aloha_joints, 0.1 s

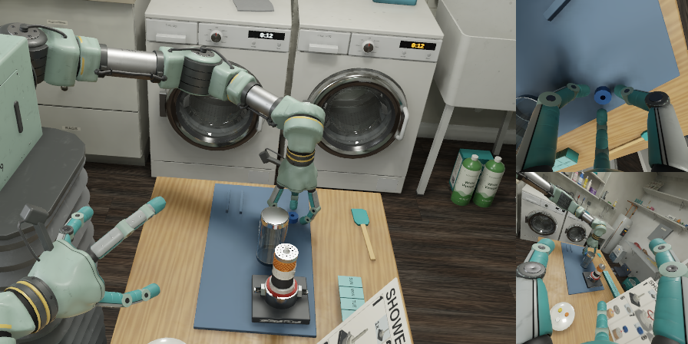R joints 15 49 24 132 -89 79 -132, 385 -226 343, 43 89 -12, 90 -43 0, 142, tips 0 -82 147, 71 41 147, -71 41 147. L joints 76 31 -81 67 -135 104 92, 610 246 30, 1 0 -100, 1 100 0, 42, tips 0 29 146, 25 -14 147, -25 -15 146. Torso joints 431. Camera 582 -800 899, -5 81 -59, 99 11 7
[1.322, 0.548, -1.407, 1.166, -2.352, 1.817, 1.599, 0.29, 0.000, 0.029, 0.146, 0.025, -0.014, 0.147, -0.025, -0.015, 0.146, 0.255, 0.855, 0.423, 2.312, -1.562, 1.387, -2.305, 1.00, 0.000, -0.082, 0.147, 0.071, 0.041, 0.147, -0.071, 0.041, 0.147, 0.431]

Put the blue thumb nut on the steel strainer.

[1.314, 0.541, -1.410, 1.153, -2.353, 1.811, 1.597, 0.29, 0.000, 0.029, 0.147, 0.025, -0.014, 0.146, -0.025, -0.015, 0.146, 0.255, 0.855, 0.424, 2.312, -1.561, 1.387, -2.305, 1.00, 0.000, -0.082, 0.147, 0.071, 0.041, 0.147, -0.071, 0.041, 0.147, 0.431]
